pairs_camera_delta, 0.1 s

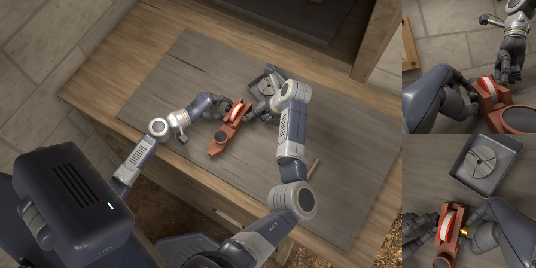R 155 -54 1241, -73 45 52, 48 -21 85, 14, tips 15 25 124, 15 64 126, 7 44 64, -10 42 56, -22 40 51. L 87 -86 1266, 87 8 49, -31 86 40, 16, tips 15 -24 124, 15 -67 126, 7 -44 64, -10 -41 56, -22 -41 51. Base. Camera 1165, -14 -43 -89

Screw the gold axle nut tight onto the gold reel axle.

R: position x=+1 y=+0 z=+1 rotation rx=+0.4 ry=+0.1 rz=-0.1 grip=+8 thumb thumb_x=+0 thumb_y=-5 thumb_z=+0 index index_x=+0 index_y=+9 index_z=-1 middle middle_x=+0 middle_y=+0 middle_z=+2 ring ring_x=+0 ring_y=-2 ring_z=+3 little little_x=+1 little_y=-1 little_z=+2 | L: position x=+0 y=+0 z=+0 rotation rx=+0.0 ry=+0.1 rz=+0.1 grip=+7 thumb thumb_x=+0 thumb_y=+5 thumb_z=+0 index index_x=+0 index_y=-7 index_z=+0 middle middle_x=+0 middle_y=+0 middle_z=+4 ring ring_x=+0 ring_y=+1 ring_z=+4 little little_x=+0 little_y=+0 little_z=+2 | base forward=+0 left=+0 turn_left=+0.0
